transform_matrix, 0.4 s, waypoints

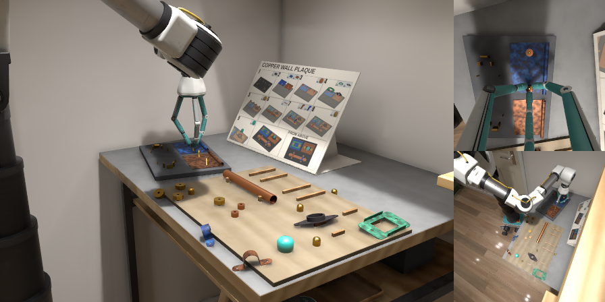R 580 21 44, 0 0 -100, 53 -85 0, 10, tips 0 -11 199, 10 6 199, -11 6 199. Base. Camera -274 -927 406, 69 66 -29, 69 -73 -1
matrix: 0.847 0.531 0.000 0.580 0.531 -0.847 0.001 0.021 0.000 -0.001 -1.000 0.044; gripper: 0.010; thumb: 0.000 -0.011 0.199; index: 0.010 0.006 0.199; middle: -0.011 0.006 0.199
base: 0.000 0.000 0.000

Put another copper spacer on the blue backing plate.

matrix: 0.847 0.532 0.001 0.580 0.532 -0.847 0.000 0.020 0.001 0.000 -1.000 0.033; gripper: 0.000; thumb: 0.000 -0.010 0.199; index: 0.010 0.006 0.200; middle: -0.011 0.006 0.200
